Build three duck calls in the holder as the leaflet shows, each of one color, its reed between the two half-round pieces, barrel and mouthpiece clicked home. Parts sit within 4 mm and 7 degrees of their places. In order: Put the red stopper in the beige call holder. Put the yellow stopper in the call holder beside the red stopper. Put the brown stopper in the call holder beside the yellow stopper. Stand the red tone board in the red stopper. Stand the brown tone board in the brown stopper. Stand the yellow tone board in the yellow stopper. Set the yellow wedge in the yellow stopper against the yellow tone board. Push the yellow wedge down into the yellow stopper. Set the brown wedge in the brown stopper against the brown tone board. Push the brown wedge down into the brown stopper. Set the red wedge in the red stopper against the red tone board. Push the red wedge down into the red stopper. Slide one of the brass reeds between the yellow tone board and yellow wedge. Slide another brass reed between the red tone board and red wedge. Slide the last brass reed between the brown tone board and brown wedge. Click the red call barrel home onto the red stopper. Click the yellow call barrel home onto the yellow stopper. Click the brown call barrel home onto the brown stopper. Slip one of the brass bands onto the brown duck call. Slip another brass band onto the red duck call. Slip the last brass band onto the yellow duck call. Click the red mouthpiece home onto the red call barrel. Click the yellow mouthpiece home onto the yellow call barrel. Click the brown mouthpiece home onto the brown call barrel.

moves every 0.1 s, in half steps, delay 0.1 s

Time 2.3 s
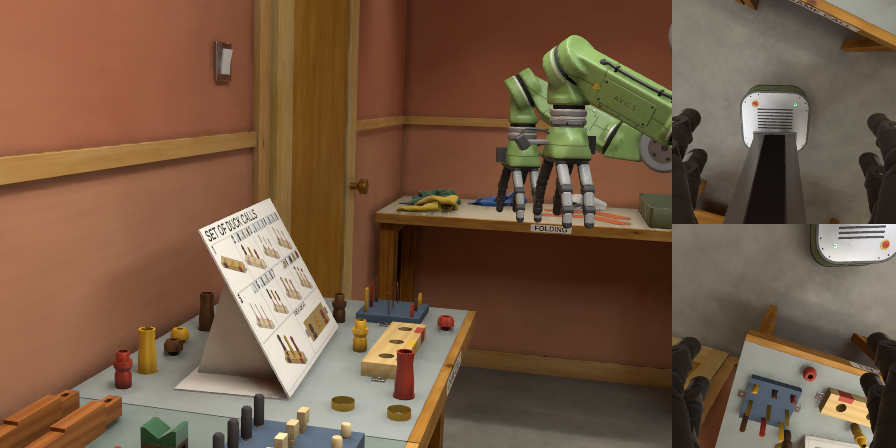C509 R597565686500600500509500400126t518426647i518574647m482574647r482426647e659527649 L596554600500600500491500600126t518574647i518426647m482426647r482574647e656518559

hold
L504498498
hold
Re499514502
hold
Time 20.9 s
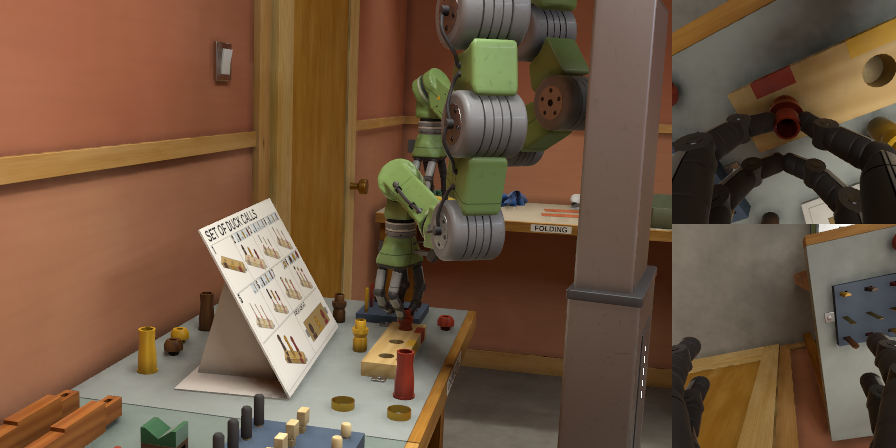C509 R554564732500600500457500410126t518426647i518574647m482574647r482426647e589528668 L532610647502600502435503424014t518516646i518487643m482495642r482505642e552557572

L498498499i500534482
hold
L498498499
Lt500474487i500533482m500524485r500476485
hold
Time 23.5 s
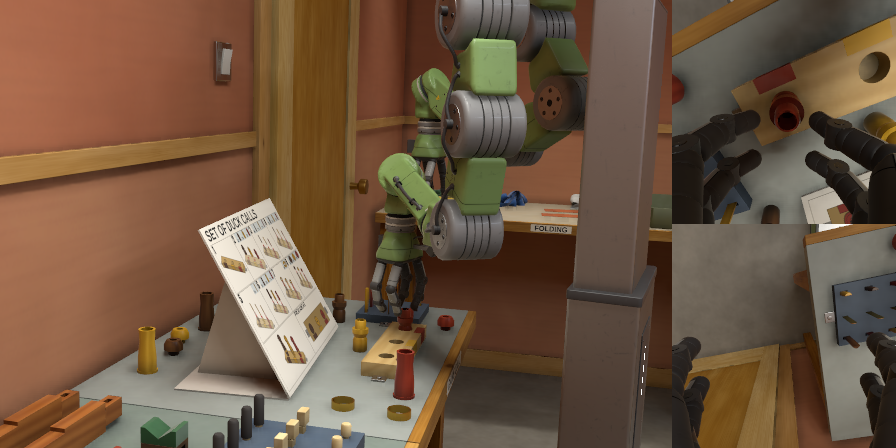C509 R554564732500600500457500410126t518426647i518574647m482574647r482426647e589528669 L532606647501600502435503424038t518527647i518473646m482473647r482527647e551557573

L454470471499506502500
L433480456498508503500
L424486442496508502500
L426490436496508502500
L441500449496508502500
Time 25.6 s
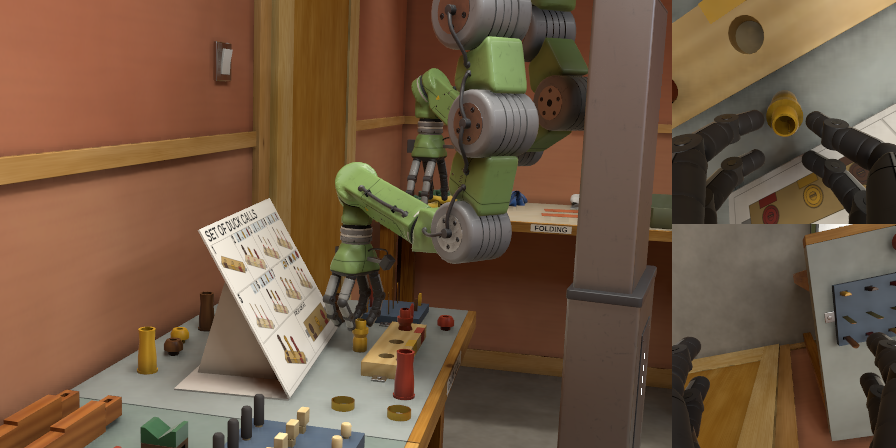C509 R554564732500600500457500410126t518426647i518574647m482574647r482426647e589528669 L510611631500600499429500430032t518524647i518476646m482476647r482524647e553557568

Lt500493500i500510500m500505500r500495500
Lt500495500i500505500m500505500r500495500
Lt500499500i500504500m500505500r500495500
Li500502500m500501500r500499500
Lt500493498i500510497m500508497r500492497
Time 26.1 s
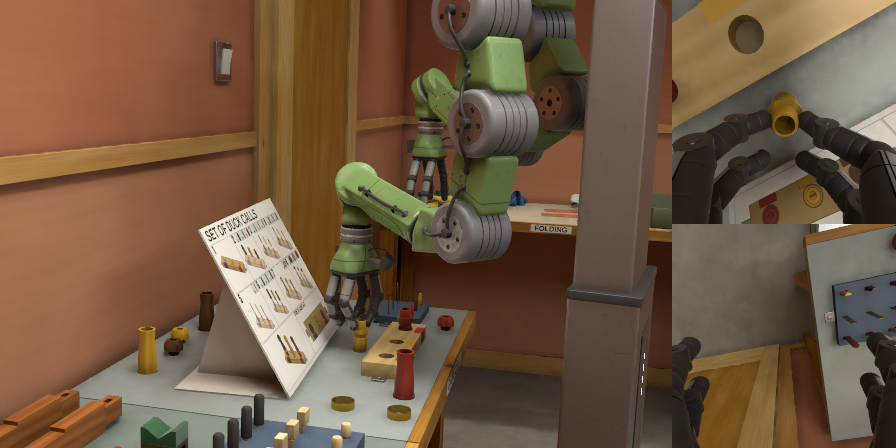C509 R554564732500600500457500410126t518426647i518574647m482574647r482426647e589528669 L510611631500600499429500430019t518518647i518483647m482483647r482517647e553557568

Lt500487495i500519492m500516493r500484493
L501496498t500483492i500524488m500521490r500479490
L501480498502506501500t500484493m500515493r500485493
L501462496502516501500t500483493i500526488m500511495r500489495
L502448494503534500500t500484494
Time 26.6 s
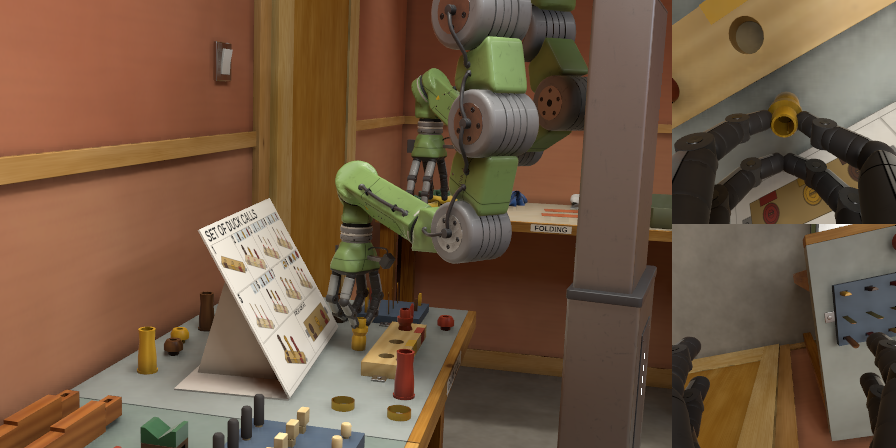C509 R554565732500600500457500410126t518426647i518574647m482574647r482426647e589528669 L510609631500600500428499431015t518515646i518484647m482494642r482506642e553557568

L504442488502552501500
L513446479502562501500
L523456475502566501500t500485494i500525489m500510496r500490496
L535472476502568501500t500486494i500523489m500509496r500491496
L544484477500568503500t500487495i500522490m500507497r500493497
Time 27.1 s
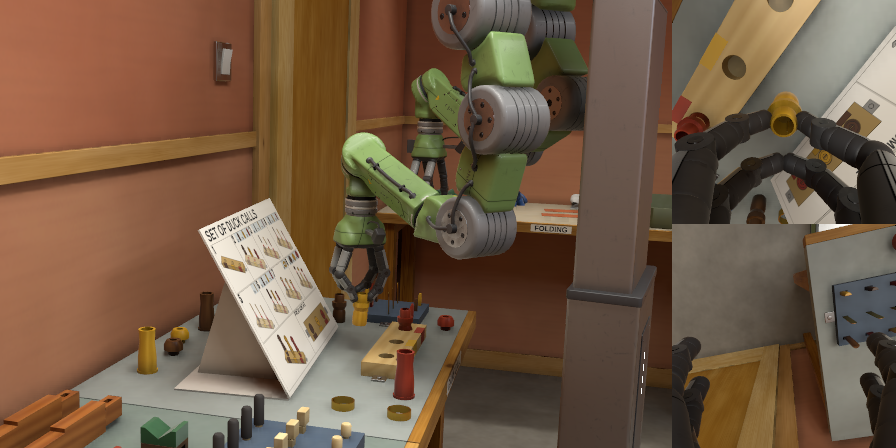C509 R554565732500600500457500410126t518426647i518574647m482574647r482426647e589528669 L512596628499600502405500470015t518515646i518483647m482494642r482506642e555555565

L549490484499568502500t500488495i500521491m500506497r500494497
L551494491499568502500t500489496i500520492m500505498r500495498
L553500499497568500500t500490496i500519492
L553506502497566500500m500505498r500495498
L548520503496564499500m500504498r500496498
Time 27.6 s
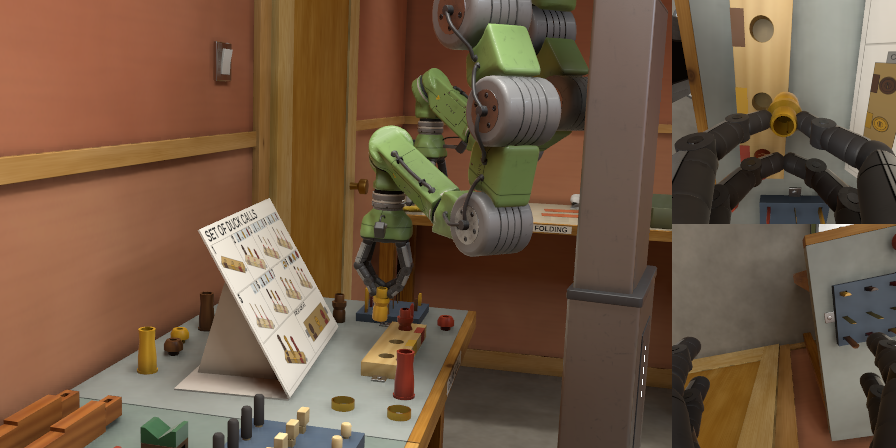C509 R554564732500600500457500410126t518426647i518574647m482574647r482426647e589528669 L524594625499600502405498531016t518515646i518483647m482494643r482506643e558552557

L540532502498560499500i500518492
L526538502498546499500t500491497i500518493
L513534499500532500500
L504520498500516500500
hold
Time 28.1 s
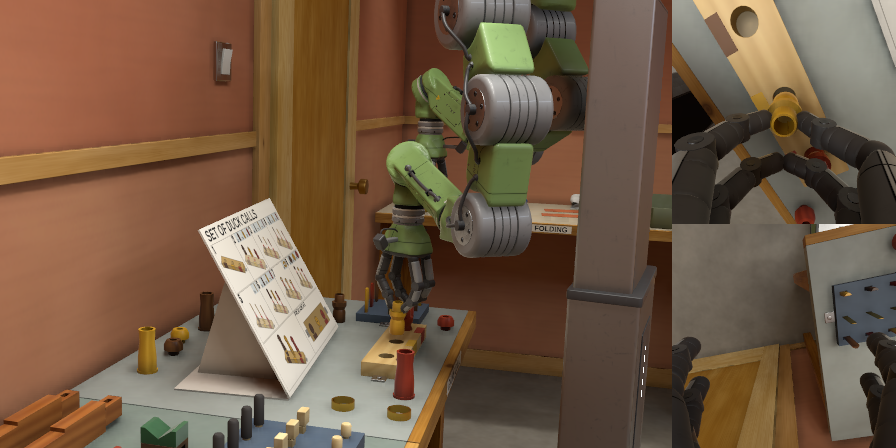C509 R554564732500600500457500410126t518426647i518574647m482574647r482426647e589528669 L533601626499600500429499571016t518516647i518484647m482494643r482506643e558552554

Li500516493m500502499r500498499
Lt500491497i500515494
L501500498500500500500m500501500r500499500
L500506500496500499500t500492497
L500512500494498498500i500514494m500501500r500499500
L499514502496498499500
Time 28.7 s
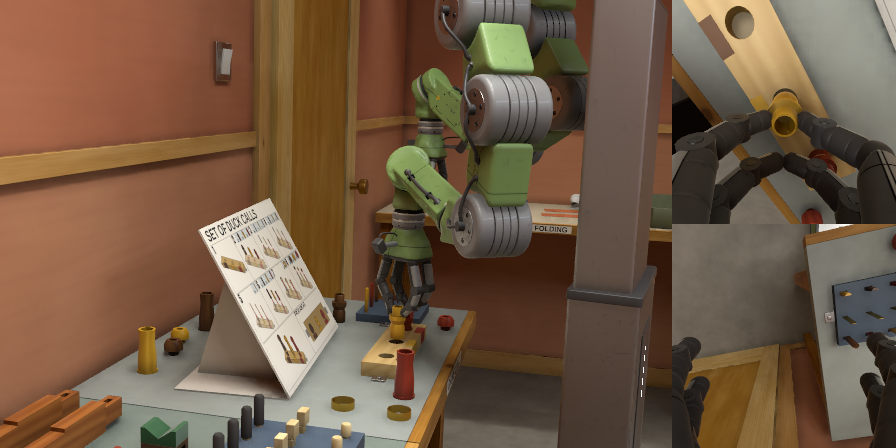C509 R554564732500600500457500410126t518426647i518574647m482574647r482426647e589528669 L533603626500600499431500572016t518516647i518484647m482493643r482507643e557552554

L500512500i500513495r500499500
L501506498t500493497m500500499
Lr500500499
hold
Lt500490497i500516494m500503499r500497499
L501502498t500486495i500521491m500509497r500491497
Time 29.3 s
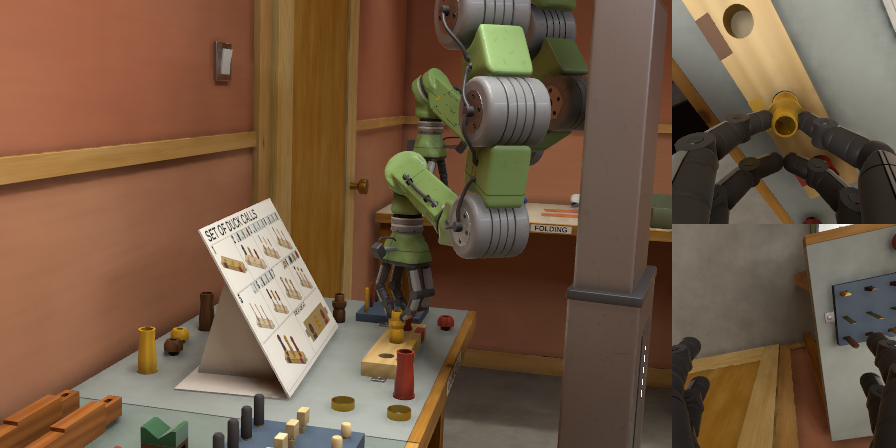C509 R554564732500600500457500410126t518426647i518574647m482574647r482426647e589528669 L533605626500600497430502572016t518516647i518484647m482493643r482507643e557553555

L502506497t500484494i500524489m500512495r500488495
L501512496i500523489m500510495r500490495
L501520496t500487495i500521491m500507497r500493497
L501528496t500489496i500519492m500504498r500496498
L501530496t500490496i500518492
L501530496i500517493m500503499r500497498
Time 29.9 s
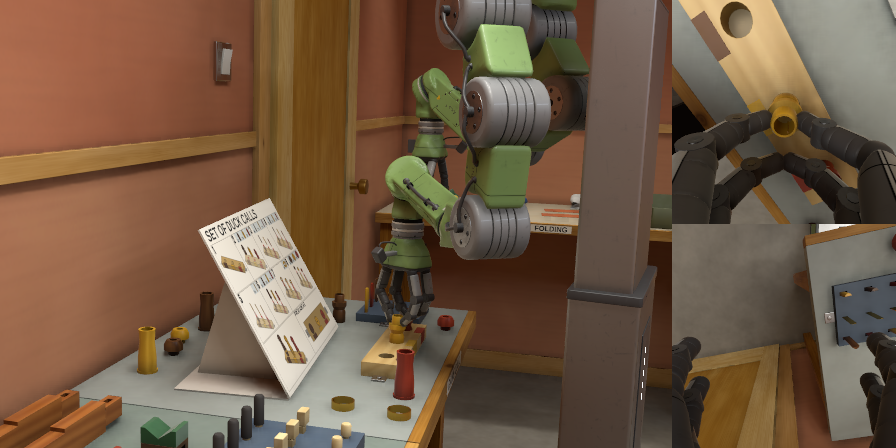C509 R554564732500600500457500410126t518426647i518574647m482574647r482426647e589528668 L533608626499600497430502572016t518515646i518484647m482494643r482506643e557553555

L502530494t500491497
L503526492t500488496i500521492m500507497r500493497
L503524492t500484494i500525490m500511495r500489495
L503522492t500482492i500528488m500514493r500486493
L502512494t500481492m500514492r500486492
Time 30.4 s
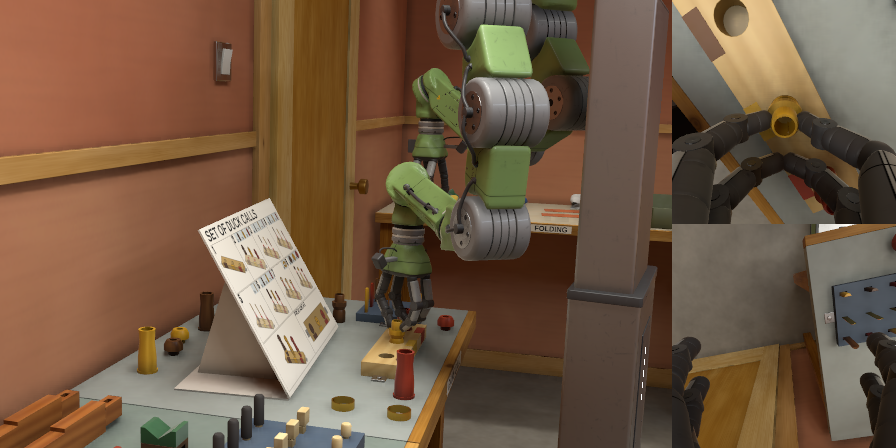C509 R554564732500600500457500410126t518426647i518574647m482574647r482426647e589528668 L533610626498600497430501572016t518516646i518483646m482494643r482506643e557554555

L501502498m500513493
L501500498t500482492r500487493
L501500498
L501500498t500484493i500526488m500511494r500489494
Lt500485494i500525489m500510495r500490495
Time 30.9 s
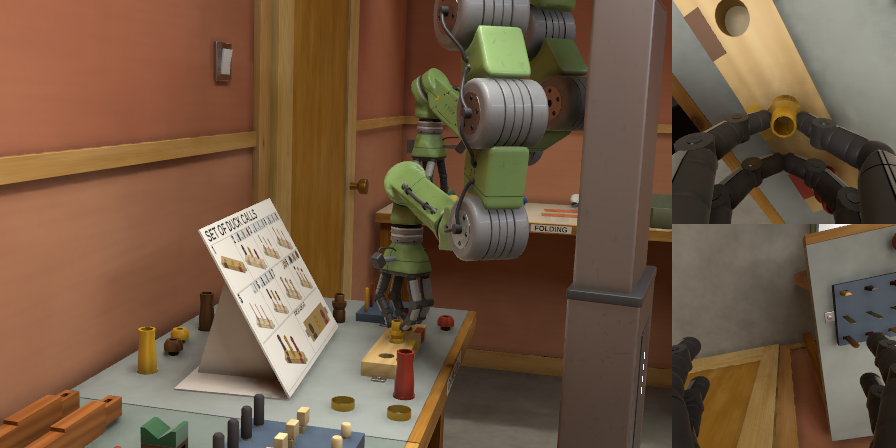C509 R554564732500600500457500410126t518426647i518574647m482574647r482426647e589528669 L533610626500600496430502572015t518515646i518484647m482495642r482506643e557554555

R498500496t500503500i500498500m500498500r500502500 Lt500489496i500519493m500507497r500493497
R481502491t500508500i500492500m500492500r500508500 Lt500496499i500507498m500503499r500497499
R462506484t500512500i500488500m500488500r500512500 Lt500501500i500499500m500499500r500501500
R437516474t500510500i500489500m500489500r500511500 Li500498500
R421526462500502500500t500508500i500489500m500489500r500511500e480514503 Lt500502500i500498500m500498500r500501500
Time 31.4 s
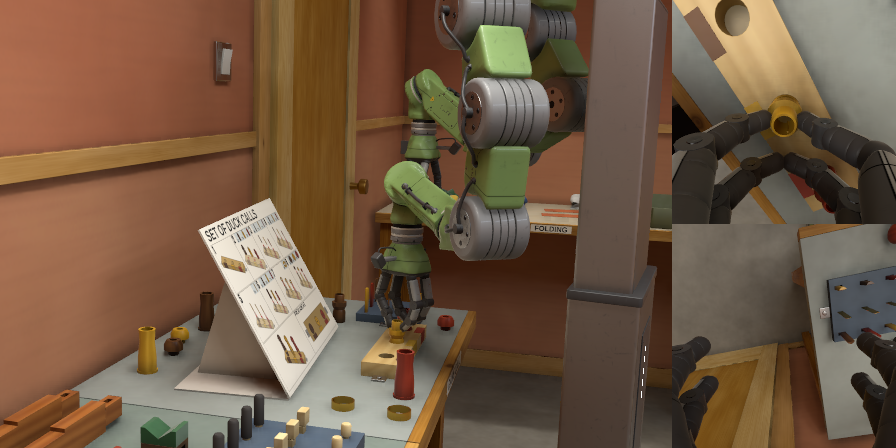C509 R548566730500600500457500410112t518436647i518564647m482564647r482436647e588528669 L533610626500600497430502572018t518517647i518483647m482493643r482507643e557554555

R416532449500508500500t500506500i500489500m500489500r500511500e486508492 L501500498t500502500i500497500m500498500r500502500
R421532435502512501500t500505500i500489500m500489500r500511500e491508486 L501494498t500506500i500494500m500492501r500508501
R429528424500514503500t500505500i500489500m500489500r500511500e496518482 L501478498t500511499i500492499m500486502r500514502
R435522416500514503500t500507500i500489500m500489500r500511500 L500458497500498500500t500508500m500485503r500514503
R435518416500516503500t500508500i500489500m500489500r500511500 L492442494500490500500t500503500i500497500m500489502r500511502
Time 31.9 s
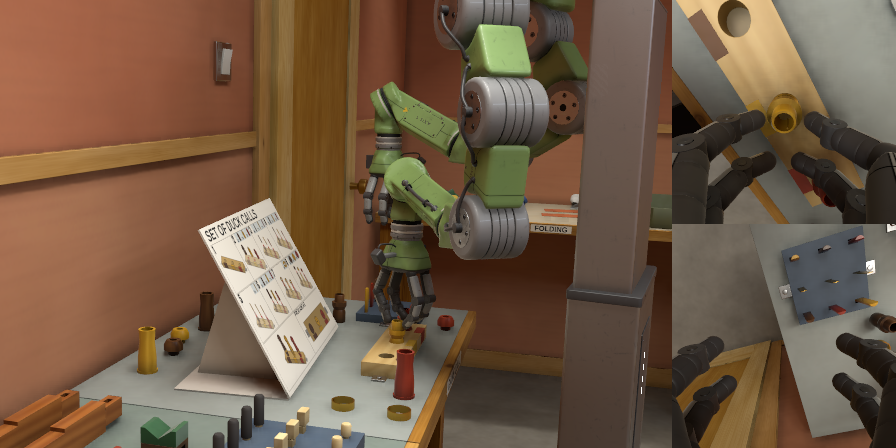C509 R528574714501600501450501414086t518446647i518548647m482548647r482452647e584532667 L533607626500600497430502572033t518525646i518476647m482484644r482517645e557553555

R431518418499516502500t500509500i500489500m500489500r500511500 L478438489502482501500m500494501
R429524421499518502500t500509500i500488500m500488500r500512500 L454452474500470503500m500497501r500504501
R428530425499518502500t500509500i500488500m500488500r500512500 L432476460500458503500m500498501
R430540429498516503500t500508500i500494500m500494500r500506500 L416496446502446504500
R436554436498516503500t500511500i500494500m500494500r500506500 L411506435502438507500
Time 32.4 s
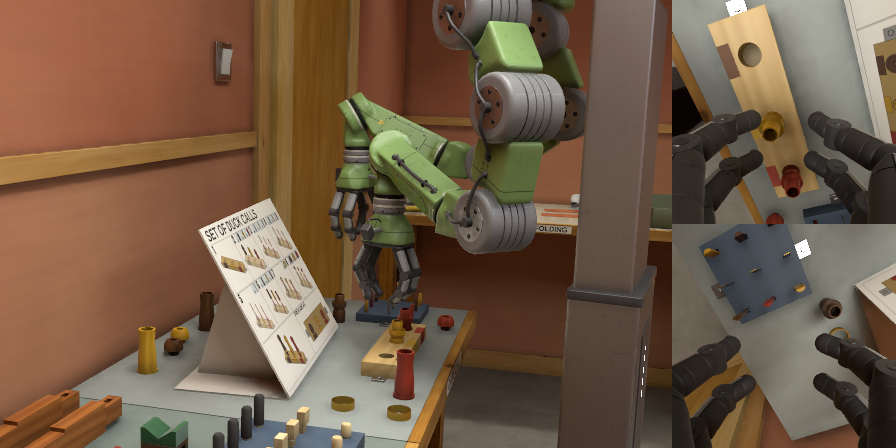C509 R509580694501600501437501422056t518460647i518531647m482531647r482469647e578538665 L522595620499600498414500552036t518526646i518474647m482475647r482526647e559551556

R449570448499514502500t500512499 L414508425502432507500
R464578464499512502500t500508498i500485496m500485496r500515496 L420506419504428508500
R480568480498510503500t500502500i500499500m500499500r500501500 L424502415505428506500
R493552492t500503500i500496499m500496499r500504499 L429496411504430505500
R501528498500502503500t500502501i500506501m500506501r500494501 L434492407503434502500
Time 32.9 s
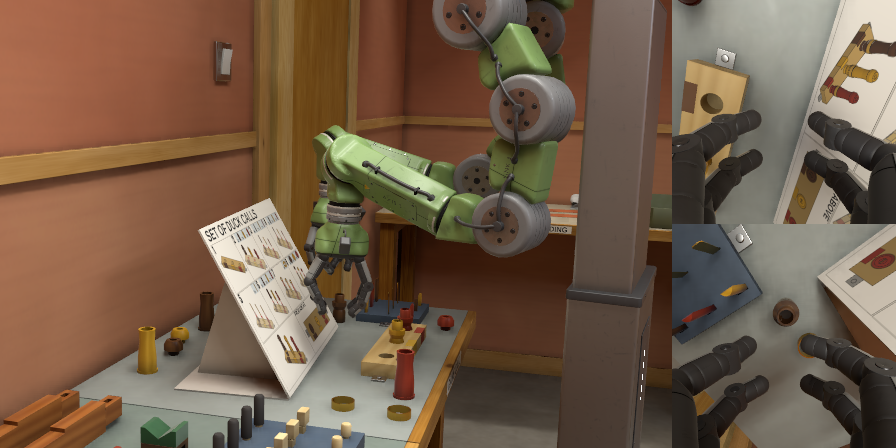C509 R499598684501600500429500430035t518471646i518522646m482522646r482478646e572546664 L500597599496600501400496492036t518526646i518474647m482474647r482526647e567552559

R503510500t500502500 L438486405502442501500
L442480400500454500500
L447474399500466497500
L453470399498482496500
L457466397498494496500
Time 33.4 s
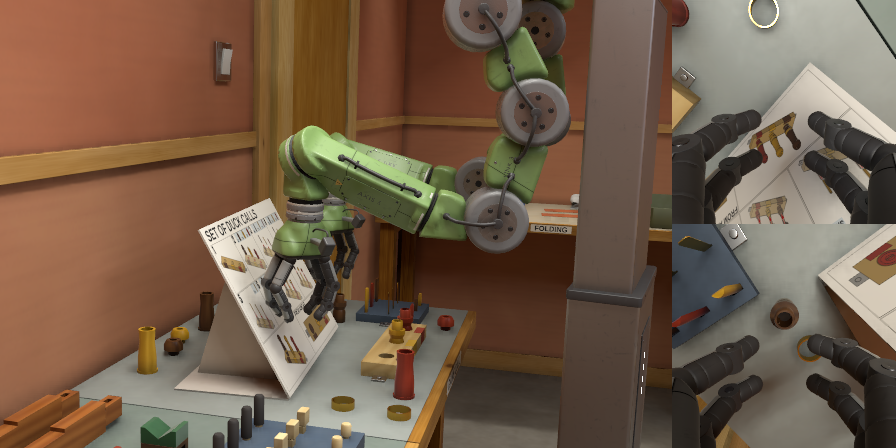C509 R499600684500600500429500430037t518473646i518527646m482527646r482473646e573547664 L485592574496600502413498451036t518526646i518474647m482474647r482526647e562552568

L459464396497500498500
L464464397497500498500
L469470400497500498500
L472478406497500498500
L482494430
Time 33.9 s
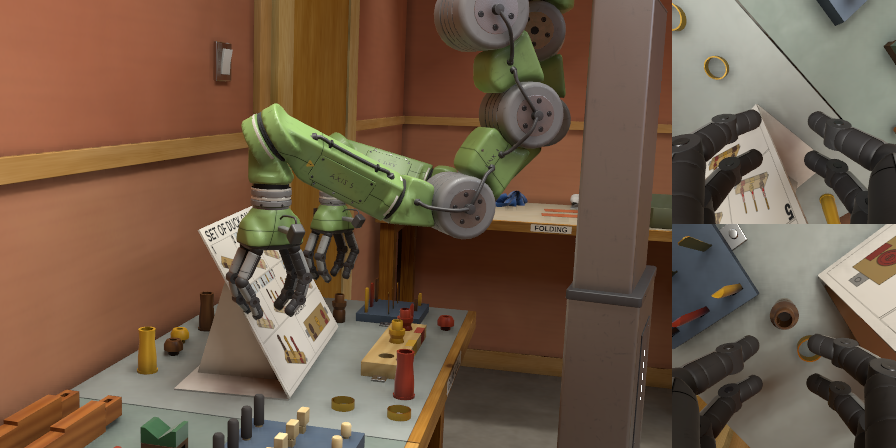C509 R499600684500600500429500430038t518473646i518527646m482527646r482473646e573547664 L475584547499600501413500450036t518526646i518474647m482474647r482526647e547547567

L489508457
L497512483
L501504496
hold
hold
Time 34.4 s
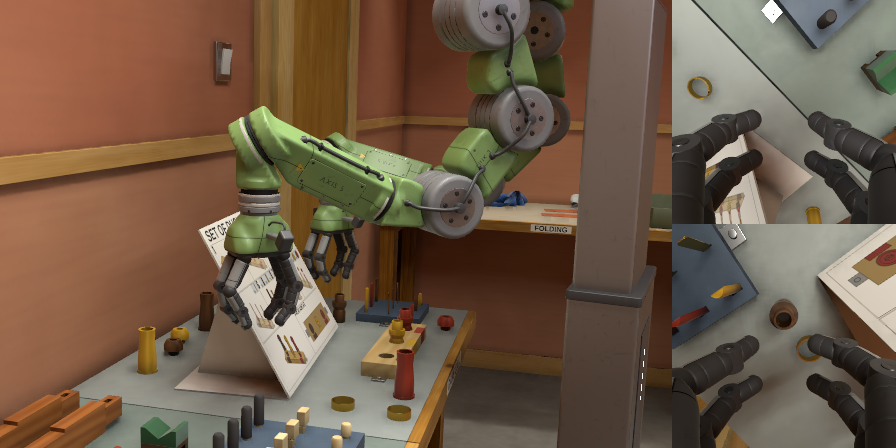C509 R498600683500600500429500430038t518473646i518527646m482527646r482473646e573547664 L472585539500600500413500450036t518526646i518474647m482474647r482526647e541546565

hold
L502498501
R503498500 Le503472502
Le503472502
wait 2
R508516493t500501500i500499500m500499500r500501500
R511532488t500508498i500489497m500489497r500511497
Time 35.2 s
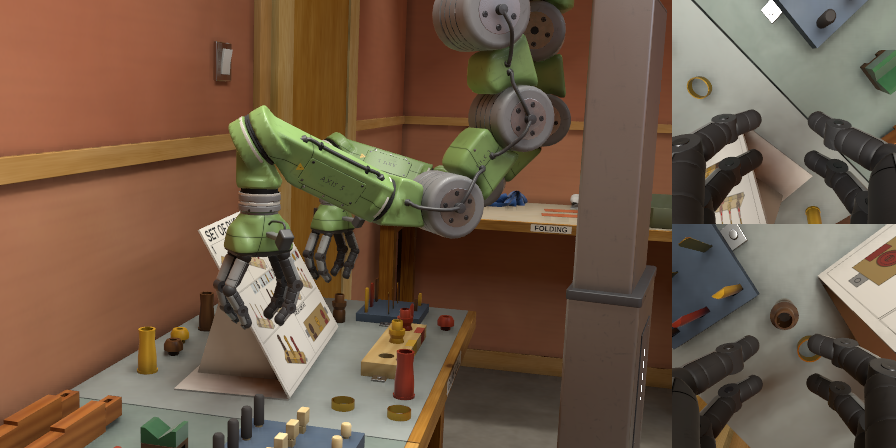C509 R499600683500600500429500430038t518473646i518527646m482527646r482473646e573547664 L472585539500600500413500450036t518526646i518474647m482474647r482526647e541546565

R511536488t500502500i500499500m500499500r500501500
R508532493t500507499i500490498m500490498r500510498
R504530498t500497501i500503502m500503502r500496502
R503526500i500503501m500503501r500497501
R502514501t500496501
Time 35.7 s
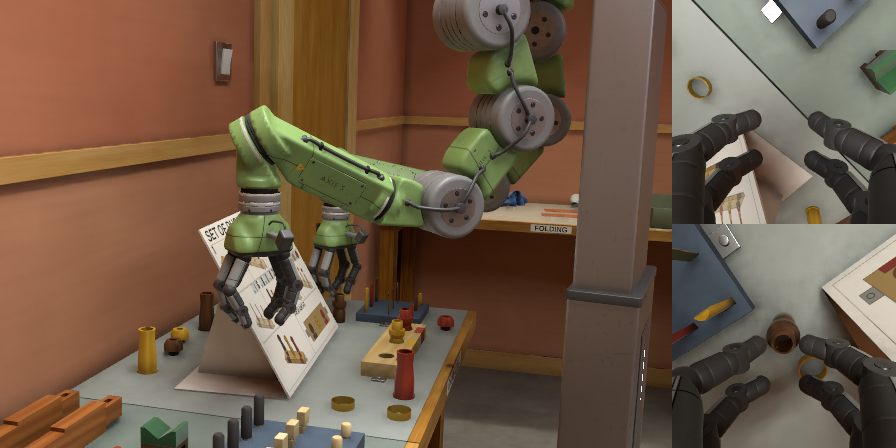C509 R500609681500600500429500430024t518479646i518519645m482519645r482480645e575550663 L472585539500600500413500450036t518526646i518474647m482474647r482526647e541546565

hold
R502500501
hold
R503498500t500503500i500498500m500498500r500502500
Rt500508500i500492500m500492500r500508500
Rt500501500i500498500m500498500r500502500
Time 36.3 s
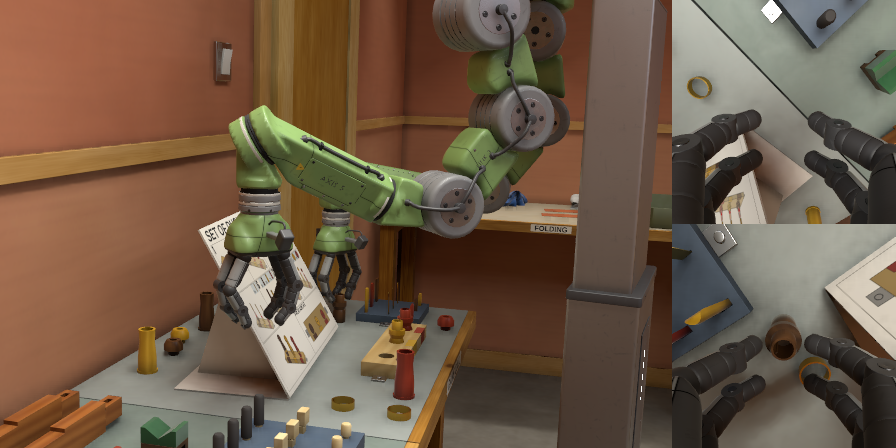C509 R500611681500600500429500430031t518477647i518524646m482524646r482476646e575550663 L472585539500600500413500450036t518526646i518474647m482474647r482526647e541546565

Rt500506498i500490498m500490498r500510498
Rt500504500i500497500m500497500r500503500
Ri500496500m500496500r500504500
Rt500499501i500501501m500500501r500500501
Rt500504498i500491497m500493498r500507498
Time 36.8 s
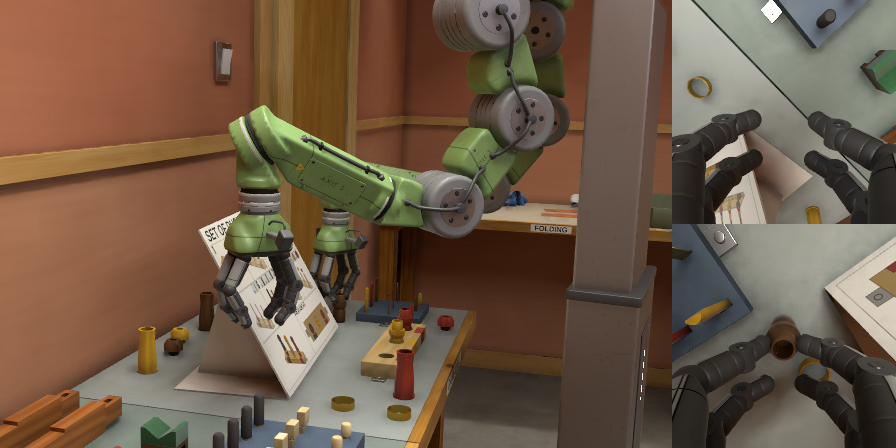C509 R500611681500600500429500430019t518483647i518517646m482516646r482484646e575550663 L472585539500600500413500450036t518526646i518474647m482474647r482526647e541546565

Rt500510495i500483493m500484494r500515494
Rt500515493i500478490m500480490r500520490
R502496501i500480491m500485493r500515493
R502478501t500515494i500479491m500488495r500512495
R502456501
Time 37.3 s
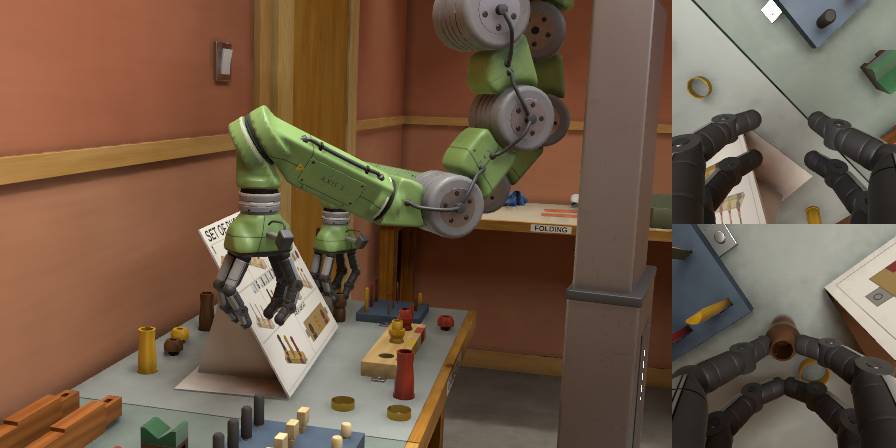C509 R500610681500600500429500430015t518484645i518515645m482505642r482494642e575550663 L472585539500600500413500450036t518526646i518474647m482474647r482526647e541546565

R501430506499500502500
R500412510
R499406504
R504414495500500497500
R503438492
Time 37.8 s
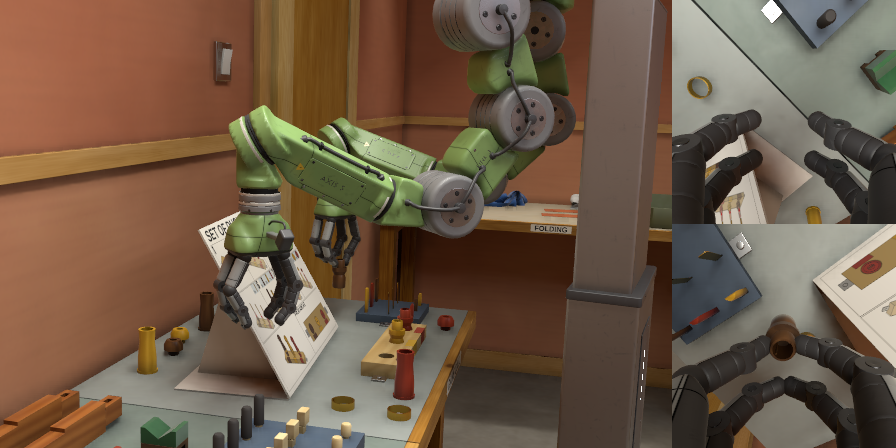C509 R500590682498600500429499430015t518484646i518515645m482505643r482494643e574546664 L472585539500600500413500450036t518526646i518474647m482474647r482526647e541546565

R504462495
R502482497
hold
hold
hold
B497500501
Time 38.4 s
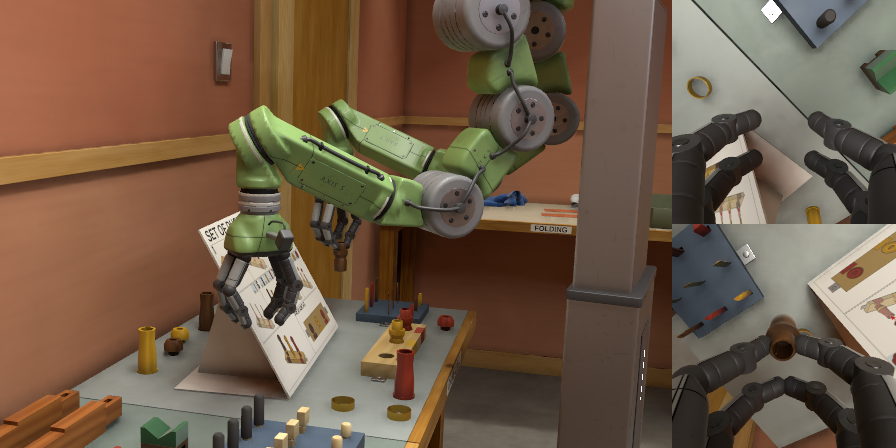C509 R500583681500600500429500430015t518484646i518515645m482505643r482494643e572542664 L472585539500600500413500450036t518526646i518474647m482474647r482526647e541546565

B487498506
B473497512
B460495518
B449493522
R515494496 B441492526
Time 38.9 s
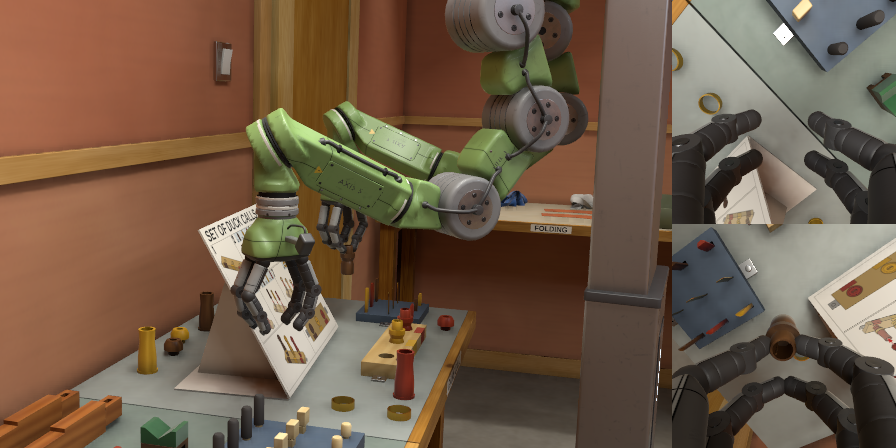C509 R506584676501600499431500428015t518484646i518515645m482505643r482494643e580542660 L482585533500600500415500448036t518526646i518474647m482474647r482526647e552546560

L507496500500500500500 B437491528
B438491528
B441492526
B448493523
B458494519
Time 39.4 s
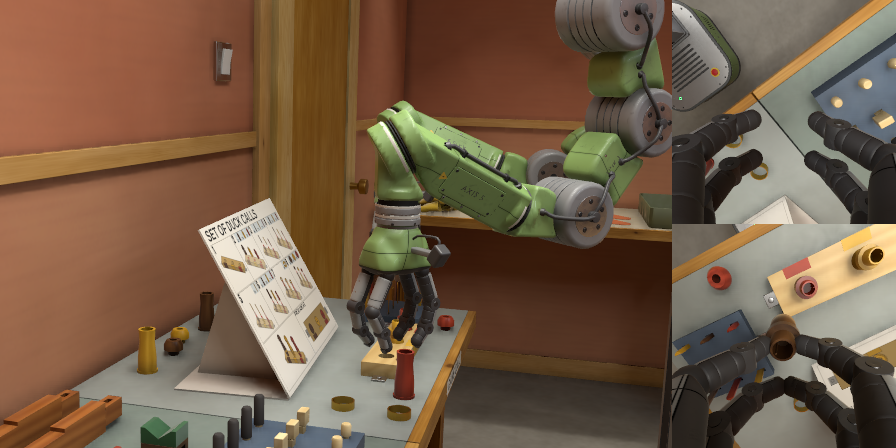C509 R532583658500600500438500421015t518484646i518515645m482505643r482494643e605542650 L523585514500600500420500440036t518526646i518474647m482474647r482526647e587546548

B469496514
B483498508
hold
hold
hold
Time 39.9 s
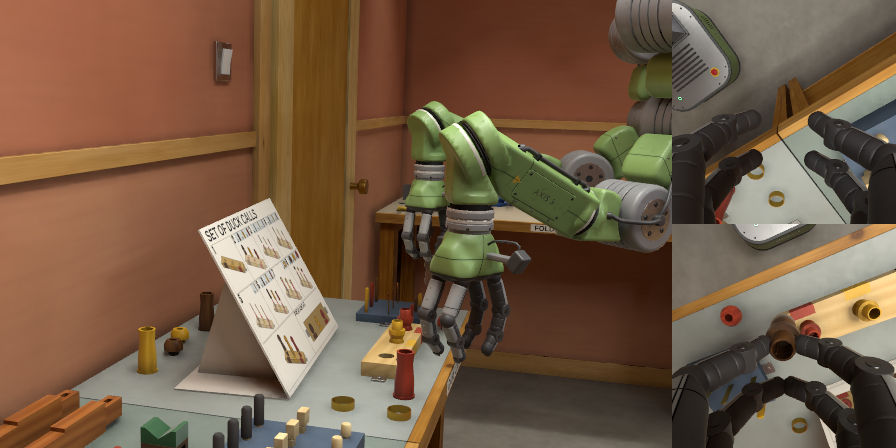C509 R544583651499600500442499419015t518484646i518515645m482505643r482494643e617542646 L541584506499600500423500436036t518526646i518474647m482474647r482526647e603546543

hold
hold
hold
hold
hold
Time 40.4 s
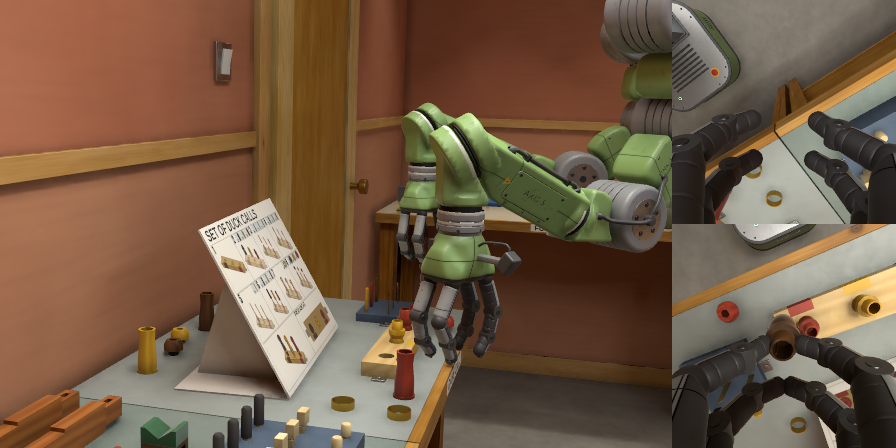C509 R543583651500600500442500419015t518484646i518515645m482505643r482494643e617542646 L539585507500600500423500436036t518526646i518474647m482474647r482526647e603546543

hold
hold
R491504481500502500500
R483510458500504500500
R471518434500510500500
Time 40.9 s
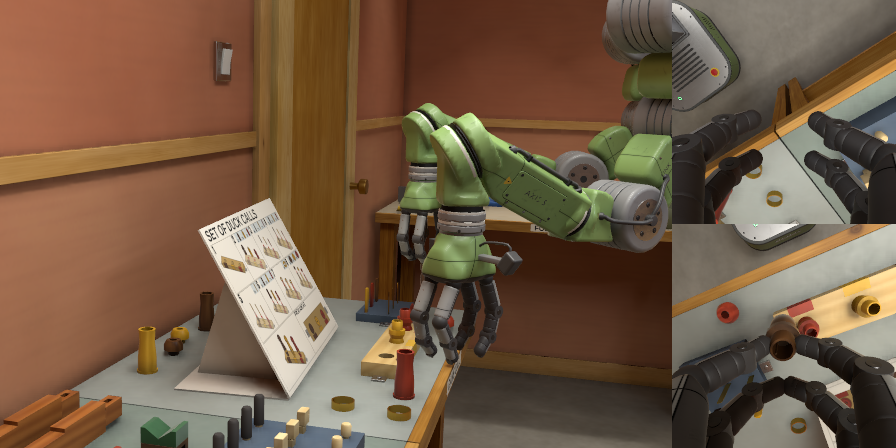C509 R542584650500600500441500419015t518484646i518515645m482505643r482494643e616542646 L539585507500600500423500436036t518526646i518474647m482474647r482526647e603546543

R461526417497516500500
R454526407497520500500
R450520402497522500500
R449514401499522502500
R453514401502522501500
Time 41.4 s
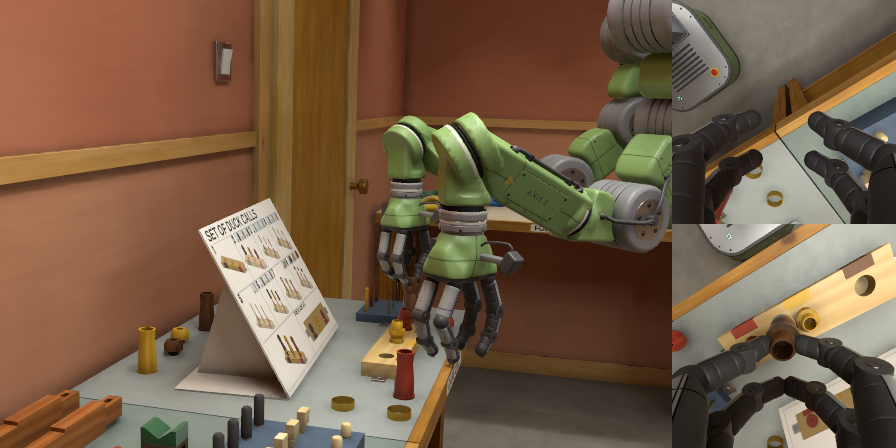C509 R531590629501600499431500428015t518484646i518515645m482505643r482494643e605543640 L539585507500600500423500436036t518526646i518474647m482474647r482526647e603546543

R461528407502520501500
R470544419500518503500
R481550441498512503500
R489542467498508503500
R497524488
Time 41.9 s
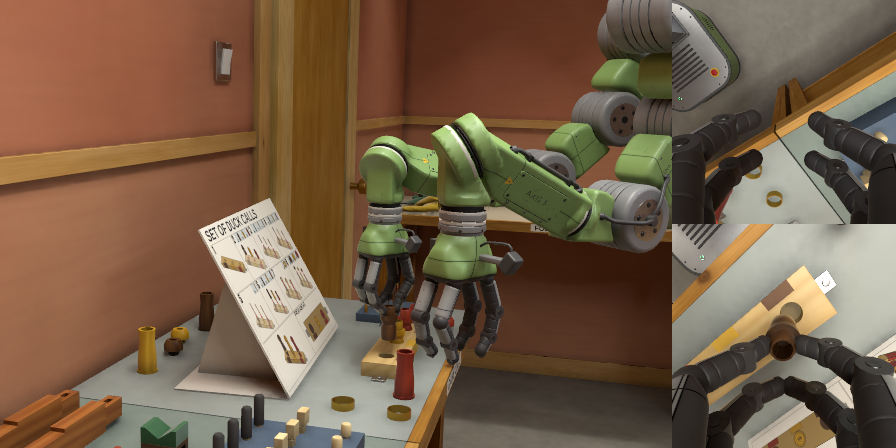C509 R521599606501600501420501440015t518484646i518515645m482505643r482494643e594541630 L539585507500600500423500436036t518526646i518474647m482474647r482526647e603546543

hold
hold
hold
R504504501500506503500
R506510502500510503500
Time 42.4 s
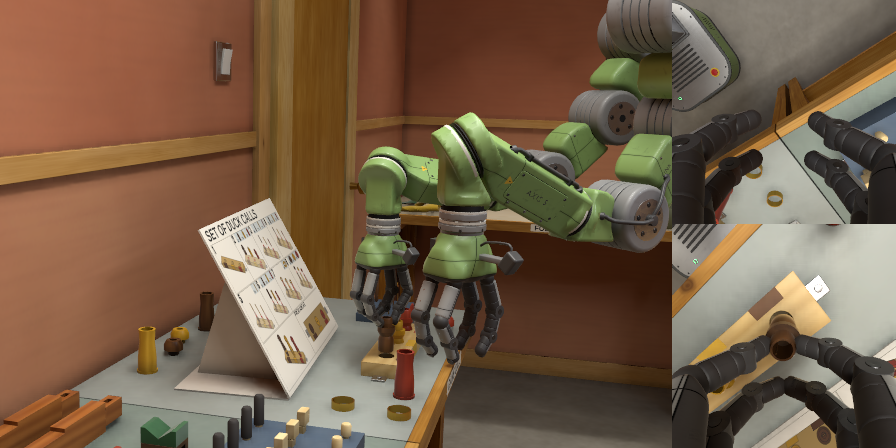C509 R521602605500600500419500442015t518484646i518515645m482505643r482494643e594541629 L539585507500600500423500436036t518526646i518474647m482474647r482526647e603546543

R506512502502508501500
R503510502
R502506501
hold
hold
